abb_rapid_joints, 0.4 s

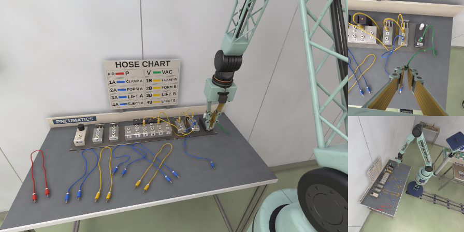R joints 90 32 131 3 11 2, 32 -592 162, 1 -10 -100, -100 9 -2, 12. Torso joints 238. Base. Camera 434 107 721, -23 -80 -56, -97 25 5
MoveAbsJ [90.1,31.6,131.5,2.7,11.4,2.2], vmax, fine, tool0;
g_MoveTo 12.1;
Set_torso [237.5];
Set_base [0.0,0.0,0.0];

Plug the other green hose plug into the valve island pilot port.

MoveAbsJ [82.0,31.6,134.5,13.4,-7.4,-2.8], vmax, fine, tool0;
g_MoveTo 0.4;
